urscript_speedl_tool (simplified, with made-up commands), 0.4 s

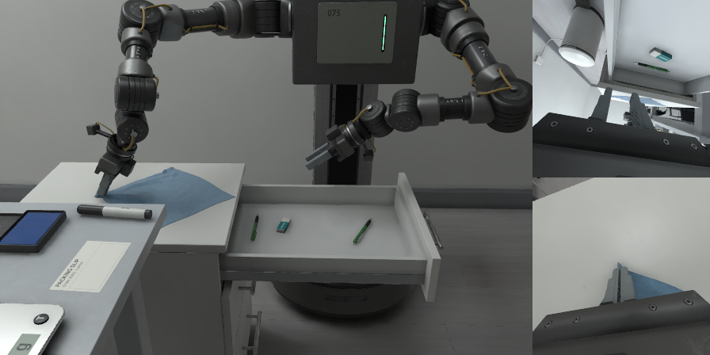R -425 574 1114, -49 87 7, 14 -1 99, 2. L 107 558 1221, -81 59 6, -8 0 -100, 32. Camera 708, -1 44 90, 100 2 0

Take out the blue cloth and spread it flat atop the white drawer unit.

right: speedl(in_tool([0.030, -0.003, 0.046, 0.01, 0.00, 0.02]), a=5)
right: rq_move(188)
left: speedl(in_tool([0.150, -0.008, -0.181, -0.29, -0.03, -0.20]), a=5)
left: rq_move(181)
